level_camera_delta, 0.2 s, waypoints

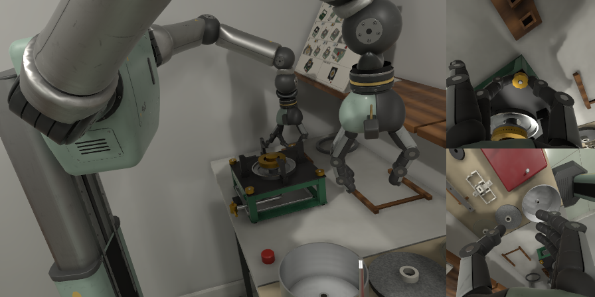R 193 305 518, -1 100 0, -96 -1 28, 51, tips 0 -35 145, 23 33 146, 0 34 147, -23 33 147. L 164 527 1196, 0 100 0, 88 0 -48, 21, tips 0 20 144, 23 -92 138, 0 -18 146, -23 -94 136. Base. Camera 1448, -7 38 92, 99 17 0

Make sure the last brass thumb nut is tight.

R500500500500500500501t500500500i500500501m500500500r500500499 L500499500500506499485t500477490i500503502m500535482r500505503 B500500500
